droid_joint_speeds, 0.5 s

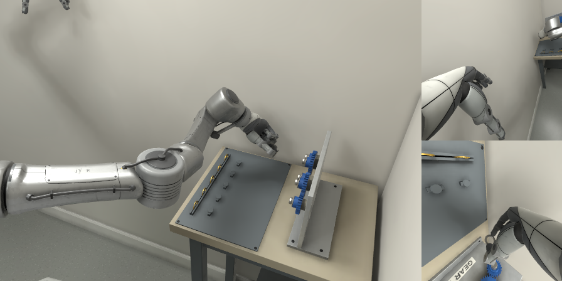R joints 74 30 -71 64 33 -70 -10, 878 -213 95, 33 -78 -53, 71 58 -41, 11, tips 17 32 122, 18 69 123, 7 49 68, -11 46 60. L joints 35 99 28 127 110 -106 52, 396 405 451, 0 0 -100, -100 0 0, 104, tips 9 10 133, 25 -112 135, 6 -113 135, -11 -113 131. Torso joints 679. Base. Camera 280 -862 758, 40 71 -58, 87 -49 0

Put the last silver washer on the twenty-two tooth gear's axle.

[0.02, 0.07, -0.39, -0.11, -0.39, 0.22, -0.42, 1.00, -0.002, -0.002, 0.001, 0.000, 0.000, 0.000, 0.000, 0.000, 0.000, 0.000, 0.000, 0.000, 0.00, 0.00, 0.00, 0.00, 0.00, 0.00, 0.00, 0.00, 0.000, 0.000, 0.000, 0.000, 0.000, 0.000, 0.000, 0.000, 0.000, 0.000, 0.000, 0.000, 0.000, 0.000, 0.000, 0.000]
